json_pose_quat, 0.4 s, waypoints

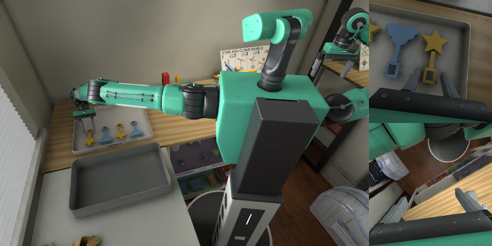R 260 -296 468, 0 -1 -100, 0 100 -1, 110. L 260 848 32, -46 -20 -87, -40 92 0, 46. Base. Camera -594 240 890, 75 5 -66, 9 -100 2
{"right": {"position": [0.260, -0.296, 0.468], "rotation": [0.000, 0.000, 1.000, -0.003], "gripper": 0.110}, "left": {"position": [0.260, 0.848, 0.032], "rotation": [0.253, 0.197, -0.946, 0.053], "gripper": 0.046}, "base": [0.000, 0.000, 0.000]}

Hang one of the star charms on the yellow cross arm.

{"left": {"position": [0.260, 0.848, 0.025], "rotation": [0.252, 0.197, -0.946, 0.053]}}
